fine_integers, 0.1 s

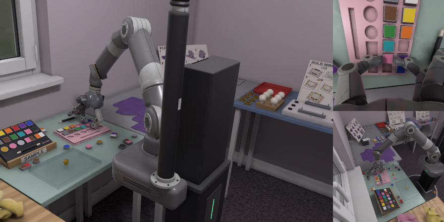R 634 -190 19, 8 17 -98, 99 -11 6, 24, tips 0 -25 158, 30 123 159, 0 22 160, -30 124 157. Base. Camera -504 877 756, 50 -78 -39, -83 -56 7
63440,-18990,1935,-22723,-20424,-2700,2424,0,-2516,15784,3034,12298,15861,0,2238,16020,-3034,12417,15720,0,0,0

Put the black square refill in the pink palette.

63407,-19086,2522,-22722,-20423,-2700,2351,0,-2511,15788,3034,12475,15691,0,2278,16003,-3034,12417,15724,-9,0,0
